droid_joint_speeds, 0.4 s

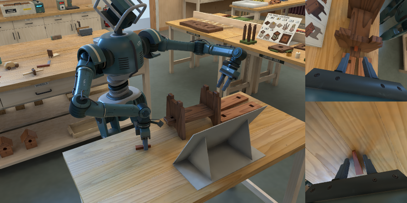R joints 67 44 -97 109 -114 74 -165, 385 -168 868, 0 -1 -100, 82 -57 0, 41. L joints 72 54 -64 68 106 -101 -95, 498 337 1057, -18 -47 -86, -94 34 2, 40. Torso joints 488. Base. Camera 1246 -897 1726, -65 60 -47, 70 72 -4

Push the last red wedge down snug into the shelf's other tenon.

[0.00, 0.00, 0.00, 0.00, 0.00, 0.00, 0.00, 0.99, 0.00, 0.00, 0.00, 0.00, 0.00, 0.00, 0.00, 0.64, 0.000, 0.000, 0.000, 0.000]
